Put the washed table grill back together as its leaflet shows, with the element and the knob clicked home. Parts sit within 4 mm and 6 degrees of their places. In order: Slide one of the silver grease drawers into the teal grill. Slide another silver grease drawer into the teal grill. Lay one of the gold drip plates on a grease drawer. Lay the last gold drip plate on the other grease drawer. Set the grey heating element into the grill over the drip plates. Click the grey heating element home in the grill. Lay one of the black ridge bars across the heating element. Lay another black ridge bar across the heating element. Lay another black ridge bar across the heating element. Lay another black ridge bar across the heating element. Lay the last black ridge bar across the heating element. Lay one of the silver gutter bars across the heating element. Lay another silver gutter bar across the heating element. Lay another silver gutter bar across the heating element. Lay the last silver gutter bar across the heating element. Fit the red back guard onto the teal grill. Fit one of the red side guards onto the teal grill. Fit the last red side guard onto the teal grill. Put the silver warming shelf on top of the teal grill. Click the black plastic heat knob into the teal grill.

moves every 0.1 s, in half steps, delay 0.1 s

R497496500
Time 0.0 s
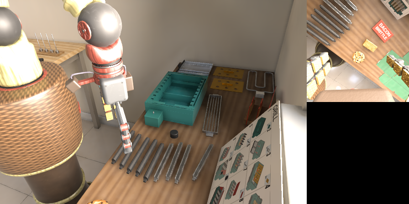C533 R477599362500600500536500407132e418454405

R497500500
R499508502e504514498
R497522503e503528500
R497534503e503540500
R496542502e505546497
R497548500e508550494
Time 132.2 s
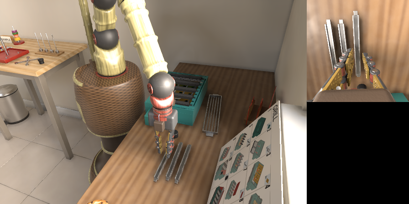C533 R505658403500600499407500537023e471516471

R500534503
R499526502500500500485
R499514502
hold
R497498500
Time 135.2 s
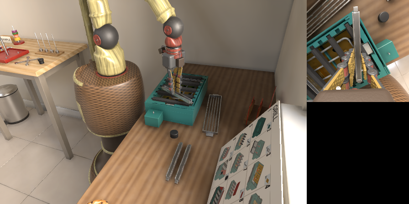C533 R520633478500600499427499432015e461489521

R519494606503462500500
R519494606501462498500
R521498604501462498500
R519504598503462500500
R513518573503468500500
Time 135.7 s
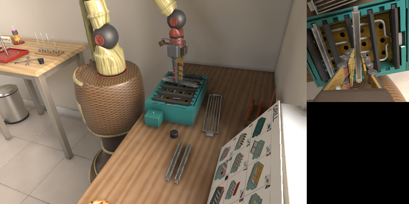C533 R525633504500600499453499412015e458488530

R506528541503478500500
R500522516503488500500
hold
hold
hold
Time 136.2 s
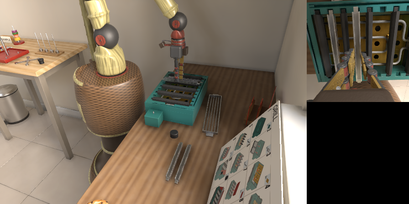C533 R526637509500600500463500407015e461489530

hold
R500500500
R501506498
R501516498501502498500
R498522499
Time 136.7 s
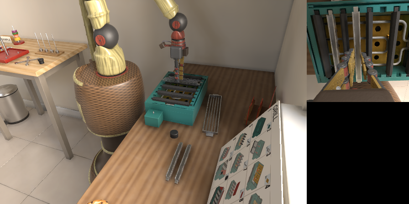C533 R527639509500600500462500407015e463490530

R497524500
R497522500498500499510
R497512500498500499504
hold
hold
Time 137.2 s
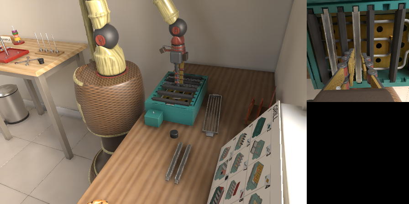C533 R527644509501600500462500408016e466491528

hold
hold
hold
hold
R497474495500506500500
R495454483500514500503
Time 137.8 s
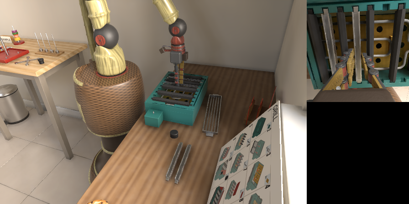C533 R526643509501600500461500408019e465491529

R494448451500526500500
R488462420500534500500
R488478397500538500500
R489490390500540500500
R486500391499540502500
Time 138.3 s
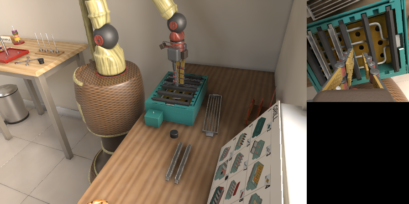C533 R524635489501600501437502423022e462489524

R486502391499540502500
R486502393499540502500
R486502393497540500500
R485502392497540500500
R485500392497540500500
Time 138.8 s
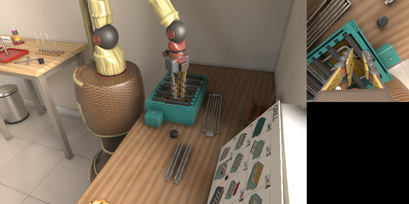C533 R522636462501600501414501449022e466493511

R485500392497540500500
R486502393497540500500
R486504393499542502500
R486504393499542502500
R485508392497540500500
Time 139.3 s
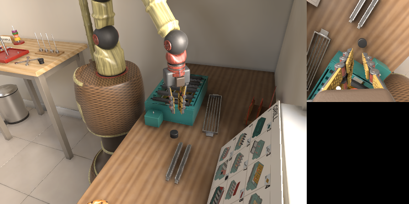C533 R519637435501600501402501482022e470498496

R485514395497538500500
R485526398497540500500
R489538403497540500500
R490558417498540499500
R492570434498538499500
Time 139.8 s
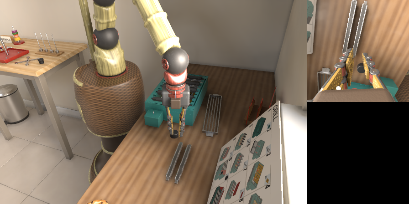C533 R516645410501600501401500516022e473509479

R493570461497534500500
R495558483497526500500
R498532499497516500500
R497510503498506499500
hold
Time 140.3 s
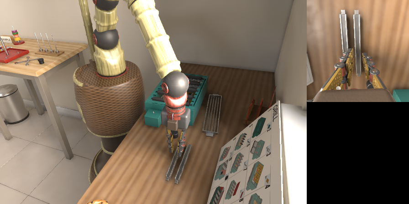C533 R515657404500600500406500535022e476517472

hold
hold
R497512500
R496526502
R495532503
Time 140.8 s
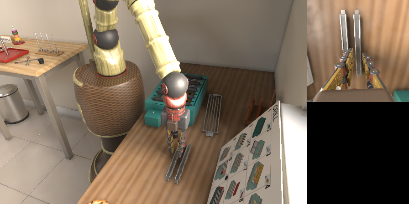C533 R515660404500600500406500535022e476519470

R499524502498500499486
R499514502
R497506503
hold
R497498500
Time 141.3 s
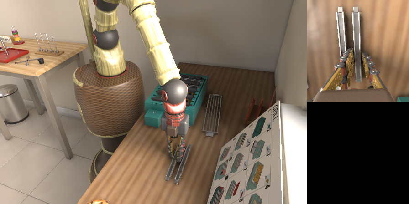C533 R515664404501600499406501535020e477521469

hold
hold
hold
hold
R499478502500498500500
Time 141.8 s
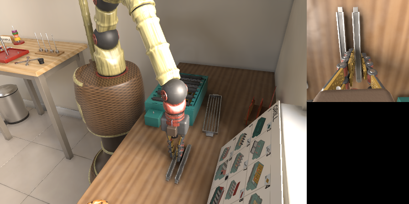C533 R515664404501600499406501535015e477521469

R497456503500494500500
R498428509500484500500
R499418520500472500500
R501416534500466500500
R501424550500464503500
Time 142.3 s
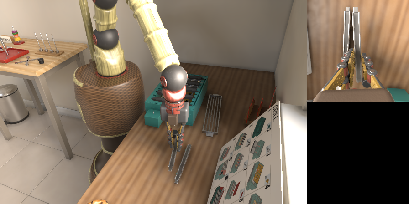C533 R515649408501600499402501519015e473511477

R502436564502462501500
R503448575502462501500
R503460582500462500500
R503466585500462500500
R503474588503462500500
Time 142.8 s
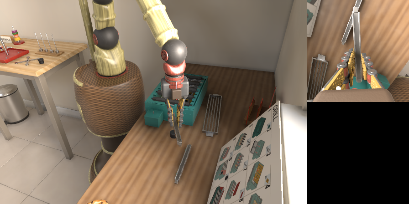C533 R516637426500600498401500486015e469500493

R503480588503462500500
R503486588502462501500
R504488591500460500500
R505490592502460501500
R504492591503462500500
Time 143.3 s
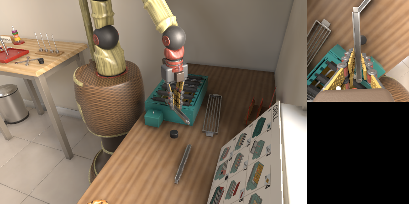C533 R518634449500600499412499453015e466494506

R504494591503462500500
R502494589501462498500
R504492591500462500500
R504492591500462500500
R505492589503462500500
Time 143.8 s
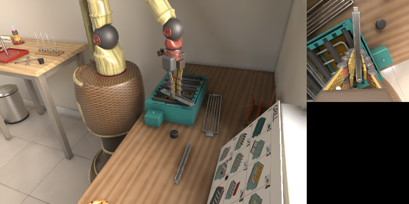C533 R519633472500600498432499426015e461490519

R505494589503464500500
R505498589503464500500
R503504585501464498500
R501516562503470500500
R500526538503478500500
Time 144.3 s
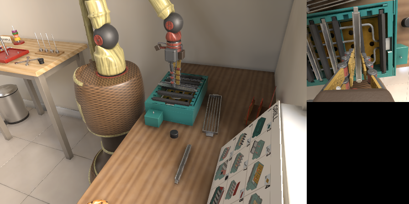C533 R520634492501600499458499409015e458488527

R500520516503488500500
hold
R498496499
hold
hold
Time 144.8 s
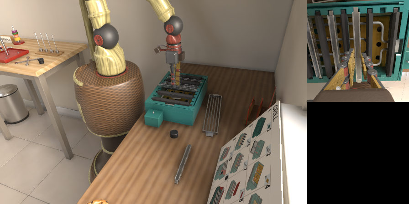C533 R521637494501600500463500407015e460489526

R497506500
R497514500
R497518500499502502500
R498516499
R497516500
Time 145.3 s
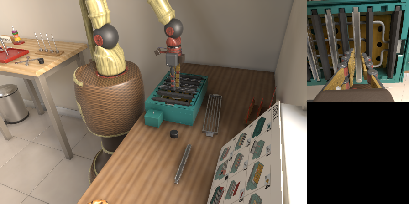C533 R521641494500600500462500408015e463490524

R497516500500500497510
R496508502500500500504
R497500500500500500500
hold
hold
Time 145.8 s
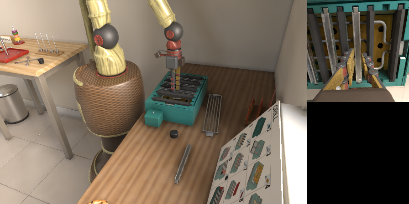C533 R521644494500600500462500407025e464491524

R499498502
hold
hold
hold
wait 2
R498474493500506500500
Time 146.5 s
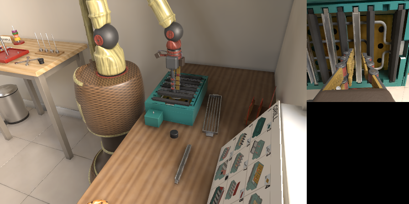C533 R521644494500600500462500407019e465491524

R497452482500516500507
R499448453498526499500
R498466429500534500500
R501484410500538500500
R502496406500540500500
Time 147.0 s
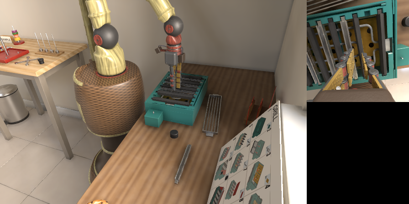C533 R521635484500600500445500416020e462490521

R500502405499540502500
R498504408499540502500
R498504408497540500500
R499504409498542499500
R500504408498542499500
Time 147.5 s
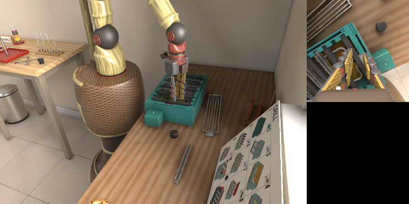C533 R521637457500600500417500444026e468494508

R499504406497540500500
R499504406497540500500
R499504409497540500500
R499504409497540500500
R500504408497540500500
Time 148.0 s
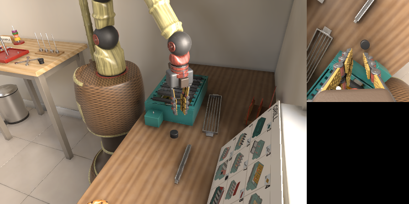C533 R522638436500600500404500473026e472500495

R500508408498540499500
R499512409498540499500
R499520412498540499500
R500528415497540500500
R499544425497540500500
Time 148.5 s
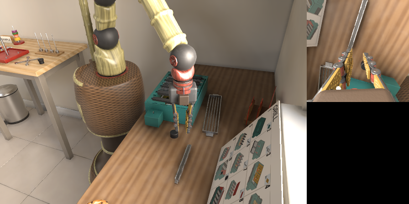C533 R522642412500600500400500508026e476510479

R499556438498538499500
R498562462498532499500
R498554480498526499500
R498530496497516500500
R499508502
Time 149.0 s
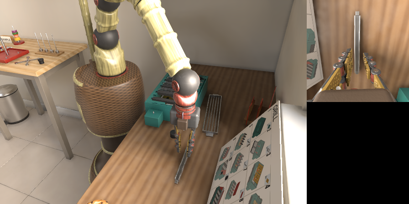C533 R523656400500600500407500536026e480521470

hold
hold
hold
R499512502501498498500
R500528503
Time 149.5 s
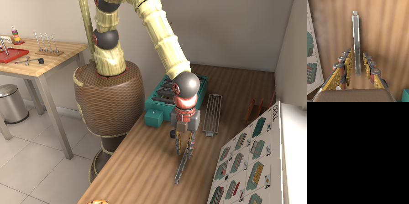C533 R523657401500600499407500537026e480521469

R499534504
R500526503500500497482
R499514502
hold
R497498500
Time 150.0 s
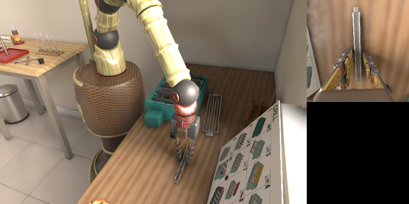C533 R523664401501600500407501536023e481524467

hold
hold
hold
hold
hold
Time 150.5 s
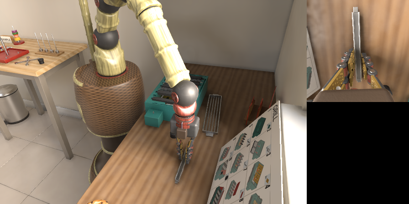C533 R523664401501600500407501536015e481524467

hold
R497498503
hold
hold
R497478503
R497456503500496500500
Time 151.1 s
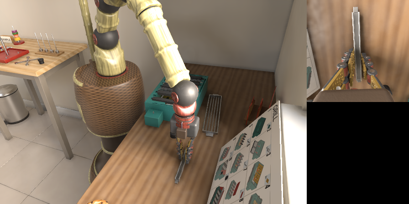C533 R523664401501600500407501536015e481524468

R497432507500482500500
R496424517500470500500
R495426532500464500500
R493432543500462500500
R490444556500462500500
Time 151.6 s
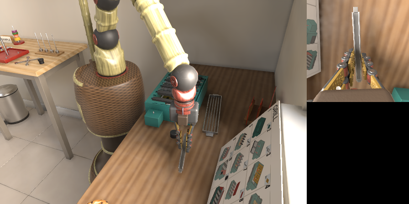C533 R522649406501600500401501516015e477512477

R489452564500462500500
R492462571502462501500
R492470573502462501500
R491476575500462500500
R489478576500462500500
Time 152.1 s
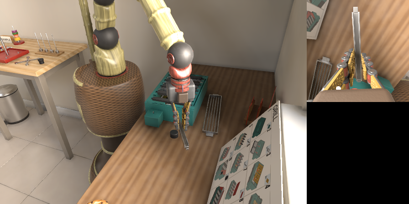C533 R521639422501600500401501483015e472502490

R488480578500462500500
R488484578502462501500
R490488579502462501500
R491488578502462501500
R490490579500462500500
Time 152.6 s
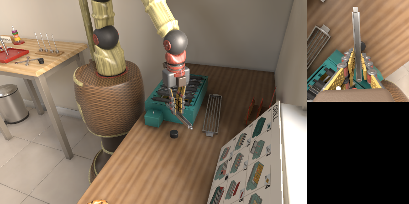C533 R518636442501600499413500451015e467495503

R488490578501462498500
R488490578501462498500
R490488579503462500500
R490488579502462501500
R491490578500462500500
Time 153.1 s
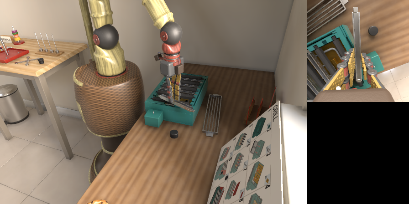C533 R516634462501600500434500425015e461491515

R489494576500462500500
R489500574501464498500
R490514556503470500500
R495524535502478501500
R499518514502488501500
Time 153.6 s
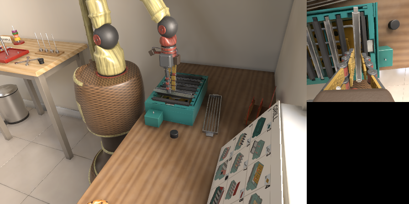C533 R514635479501600500459500409015e458489522

hold
hold
Re503492497
hold
hold
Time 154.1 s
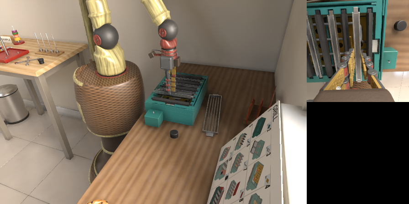C533 R514637480501600500462500407015e459489521

hold
R498508499
R498516499
R498520499
R500516500
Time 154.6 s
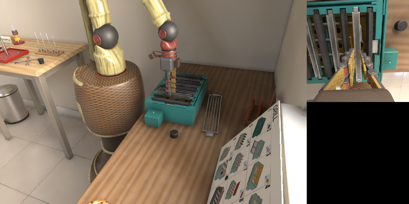C533 R514640479500600500462500407015e461490519

R497518500
R496516502498500499510
R496510502500500500504
hold
hold
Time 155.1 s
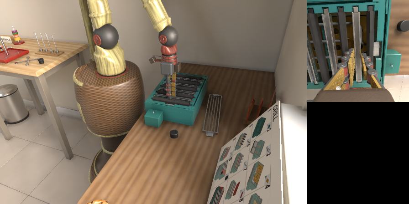C533 R514644479500600500462500407015e464492518

hold
hold
hold
hold
R507478498498506499500
R521460496498516499500
